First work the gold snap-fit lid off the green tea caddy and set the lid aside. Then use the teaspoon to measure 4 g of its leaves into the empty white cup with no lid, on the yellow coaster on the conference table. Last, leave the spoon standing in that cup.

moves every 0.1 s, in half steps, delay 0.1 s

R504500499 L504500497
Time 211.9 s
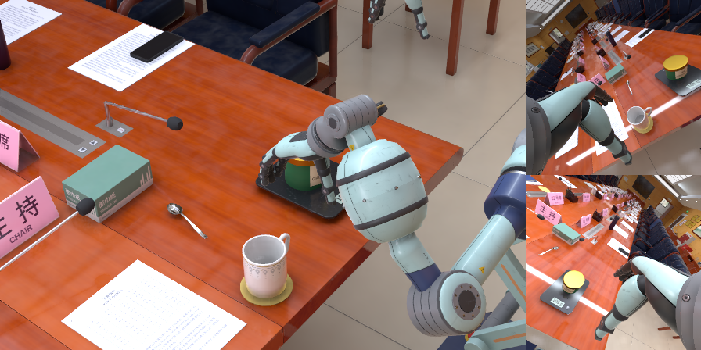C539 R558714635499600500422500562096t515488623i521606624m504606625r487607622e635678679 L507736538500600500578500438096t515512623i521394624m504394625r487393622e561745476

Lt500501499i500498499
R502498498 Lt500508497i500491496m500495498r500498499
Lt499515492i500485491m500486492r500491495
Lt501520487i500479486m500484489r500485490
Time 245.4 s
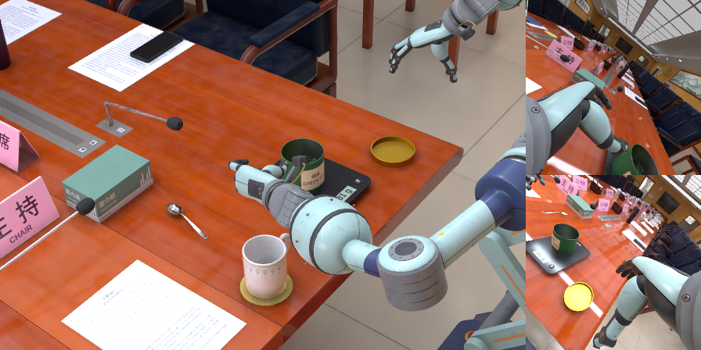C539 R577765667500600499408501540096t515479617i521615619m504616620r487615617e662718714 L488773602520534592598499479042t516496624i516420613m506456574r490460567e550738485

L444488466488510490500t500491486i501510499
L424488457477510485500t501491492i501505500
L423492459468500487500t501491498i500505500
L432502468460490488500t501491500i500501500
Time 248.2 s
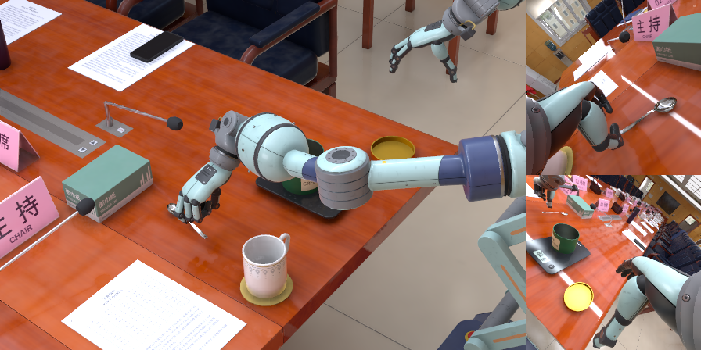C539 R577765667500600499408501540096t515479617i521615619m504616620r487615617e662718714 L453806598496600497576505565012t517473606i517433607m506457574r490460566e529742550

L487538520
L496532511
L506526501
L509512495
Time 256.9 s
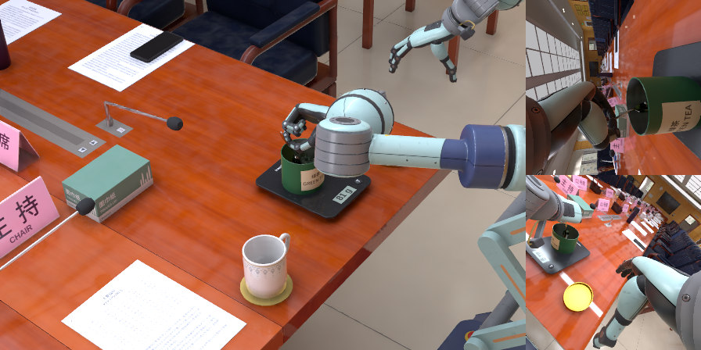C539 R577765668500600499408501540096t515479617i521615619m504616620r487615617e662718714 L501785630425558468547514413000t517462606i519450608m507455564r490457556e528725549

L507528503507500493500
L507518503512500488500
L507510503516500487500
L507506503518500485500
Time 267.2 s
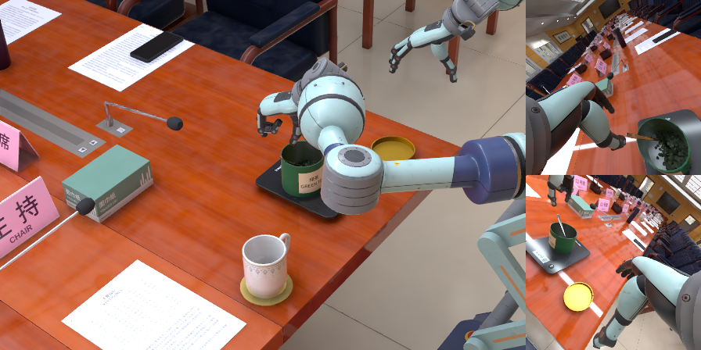C539 R577765668500600499408501540096t515479617i521615619m504616620r487615617e662719714 L496772624494599508594509466029t515486624i515426625m506457574r490460566e530723525

L495496491507472479500t500491500i500510500
L496500490507470479500t500490500i500505500
L496498490507470479500t500490500i500504500
L496498488507472479500t500498499i500504499r500500499
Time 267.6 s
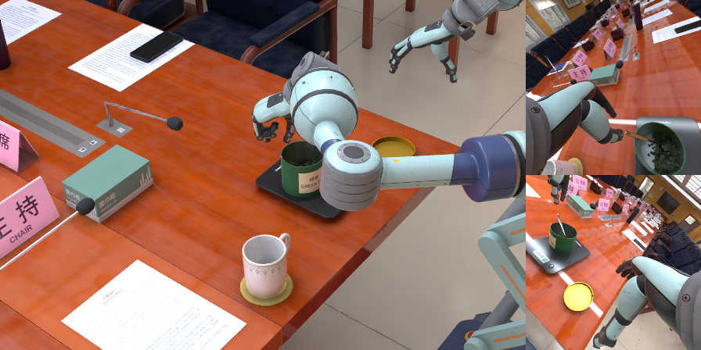C539 R577765668500600499408501540096t515479617i521615619m504616620r487615617e662718714 L495772622507599513599494488013t515475624i515436625m506457574r490460566e529722527

L496500488507472479500t500501500i500501500r500501500
L494500489507472479500t500499500i500501500r500501500
L494498489507472479500t500499500r500500501
L496498488509472480500t501494499i501506499m500500499r500499499
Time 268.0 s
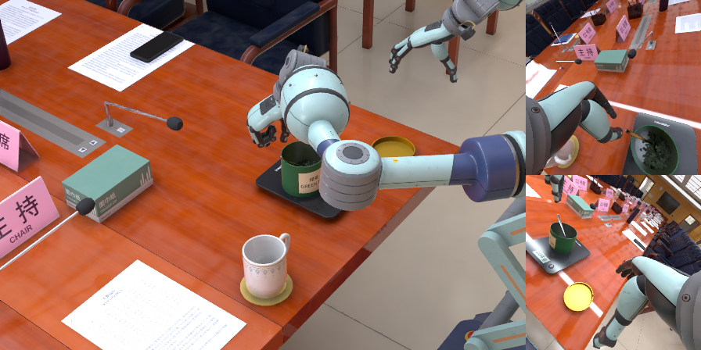C539 R577765668500600499408501540096t515479617i521615619m504616620r487615617e662718714 L494772620520596521597478509010t515472624i515437625m506457574r490460566e529723528

L498500488509472480500t500498500i500501500m501500500r500499500
L496500488507472479500t500498500i500501500e496502525
L496498488507472479500t500495499i500504499m500500499r500500499e496500525
L496498488507472479500t500499500i500498500m500500501r500501500
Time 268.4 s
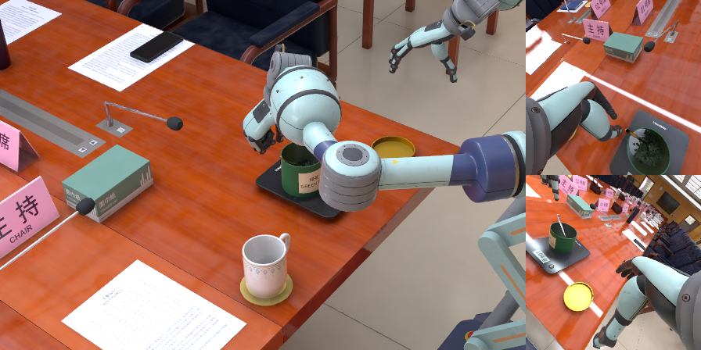C539 R577765668500600499408501540096t515479617i521615619m504616620r487615617e662718714 L493772619528591531590464525006t515469624i516440625m507457574r490459566e529724528

L498502488507470479500
L498500488507470479500m500500501r500500501
L498500488507472479500
L498502490509472478500
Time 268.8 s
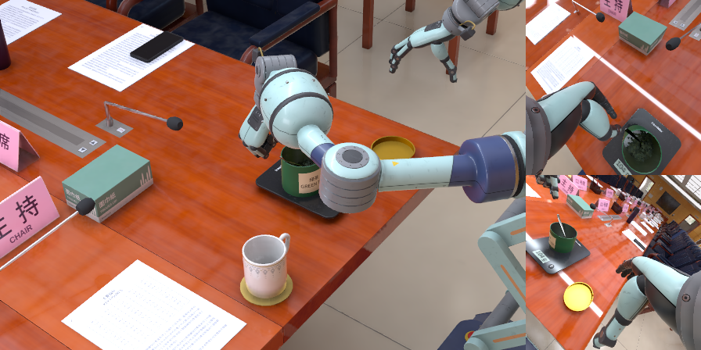C539 R577765668500600499408501540096t515479617i521615619m504616620r487615617e662718714 L492772617535583544572446544005t515468624i516438625m507457575r490460566e529725528

L501508494507474481500
L508520501504480485500
L514530510503488491500
L516536514
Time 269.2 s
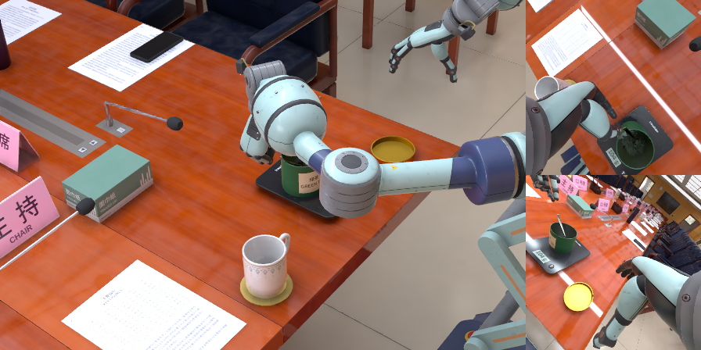C539 R577765668500600499408501540096t515479617i521615619m504616620r487615617e662718714 L493775617537576554556436552005t515468624i516438625m506457575r490460566e529727528

L516532514
L511518508
L506504501
L504498497502500500500
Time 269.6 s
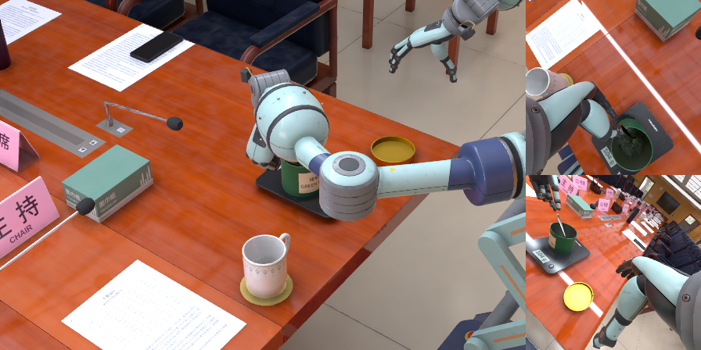C539 R577765668500600499408501540096t515479617i521615619m504616620r487615617e662718714 L495781620537576554555435553005t515468624i516438625m506457575r490460566e529730529

hold
hold
hold
hold
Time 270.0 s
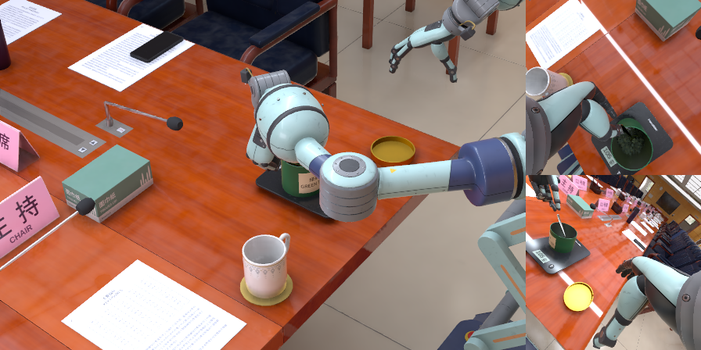C539 R577765668500600499408501540096t515479617i521615619m504616620r487615617e662718714 L495781620537575555555435552005t515468624i516438625m506457575r490460566e529730529

hold
hold
L507506503498498500500
L511514508496496499500
